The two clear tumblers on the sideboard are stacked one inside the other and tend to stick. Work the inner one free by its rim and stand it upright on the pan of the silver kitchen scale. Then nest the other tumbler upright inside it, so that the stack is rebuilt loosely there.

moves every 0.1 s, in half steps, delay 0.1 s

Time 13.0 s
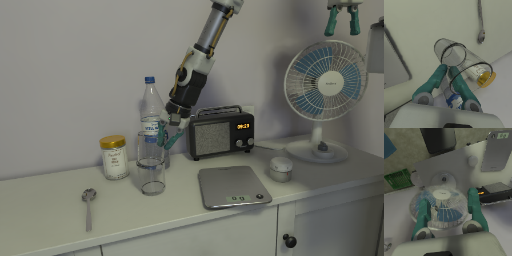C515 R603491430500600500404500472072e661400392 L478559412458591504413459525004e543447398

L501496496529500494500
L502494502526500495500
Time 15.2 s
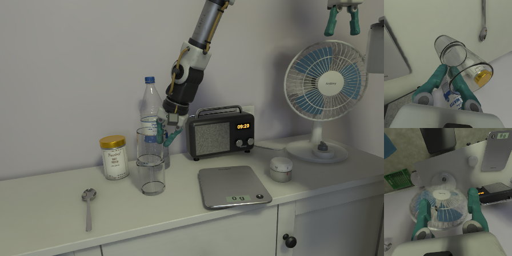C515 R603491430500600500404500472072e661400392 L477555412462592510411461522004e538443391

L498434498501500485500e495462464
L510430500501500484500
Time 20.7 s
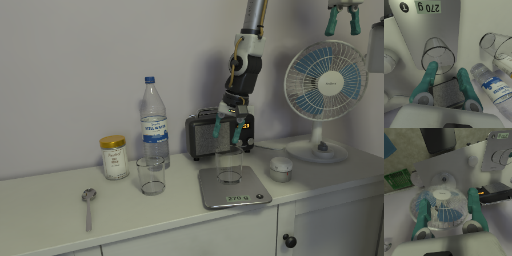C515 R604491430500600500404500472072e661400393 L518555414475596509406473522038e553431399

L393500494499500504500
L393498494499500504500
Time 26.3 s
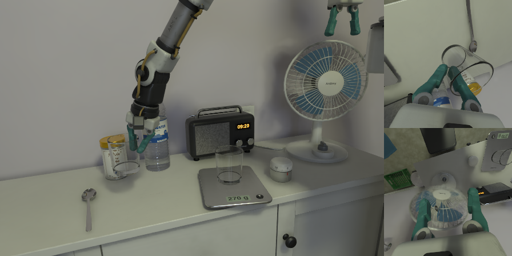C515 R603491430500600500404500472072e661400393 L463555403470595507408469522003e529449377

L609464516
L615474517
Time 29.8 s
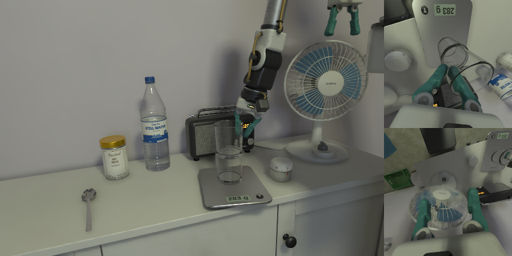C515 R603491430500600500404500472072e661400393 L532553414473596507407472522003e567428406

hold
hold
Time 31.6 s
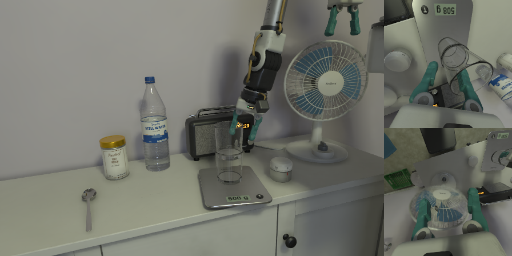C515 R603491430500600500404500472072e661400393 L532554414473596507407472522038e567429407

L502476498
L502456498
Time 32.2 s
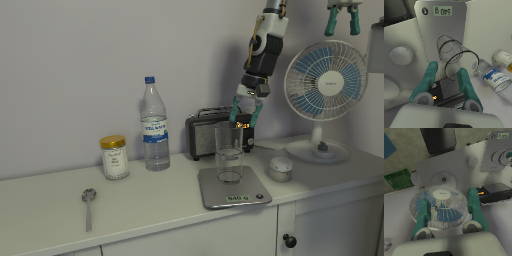C515 R603491430500600500404500472072e661400393 L532543414473596507407472523038e571419400

L532436528
L535450532e556474483
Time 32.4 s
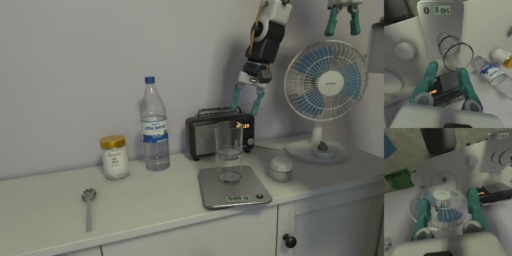C515 R603491430500600500404500472072e661400393 L534535416473596507407472523038e575414396

L529466525e543486492
L519480515
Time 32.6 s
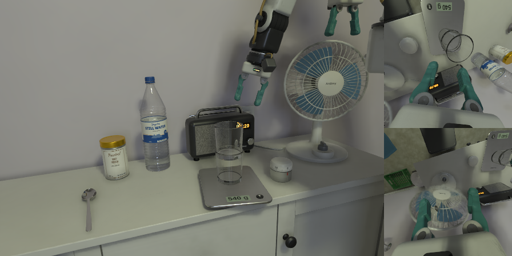C515 R603491430500600500404500472072e661400393 L537530419473596507407472522038e581411394

hold
hold
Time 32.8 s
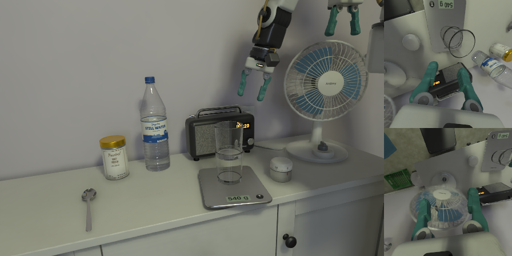C515 R604491430500600500404500472072e661400393 L539528421473596507407472522038e584410393

hold
hold
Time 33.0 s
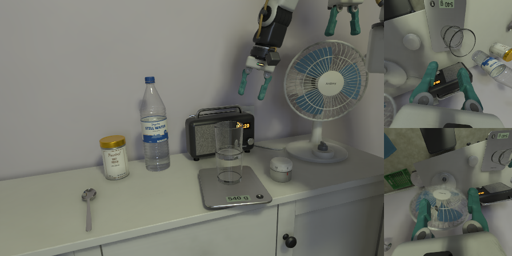C515 R604491430500600500404500472072e661400393 L539528421473596507407472522038e584410393

hold
hold
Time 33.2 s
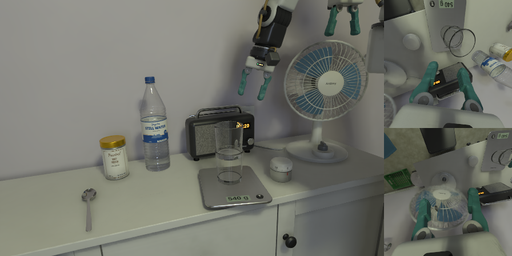C515 R603491430500600500404500472072e661400393 L539528421473596507407472522038e584410393

hold
hold
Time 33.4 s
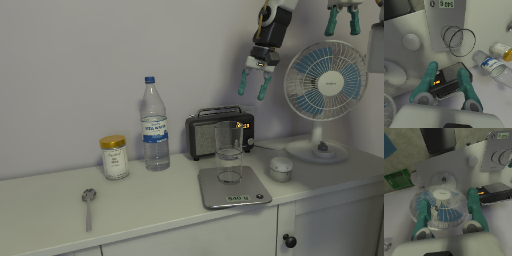C515 R604491430500600500404500472072e661400393 L539528421473596507407472522038e584410393

hold
hold
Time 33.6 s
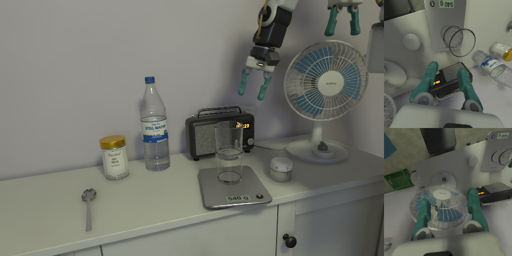C515 R604491430500600500404500472072e661400393 L539528421473596507407472522038e584410393

hold
hold
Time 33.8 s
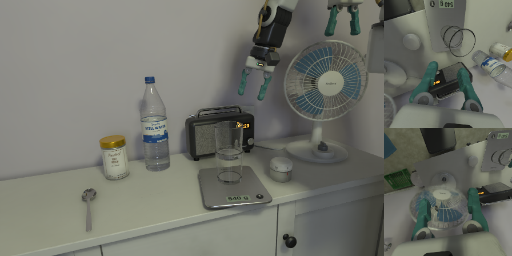C515 R603491430500600500404500472072e661400393 L539528421473596507407472522038e584410393

done
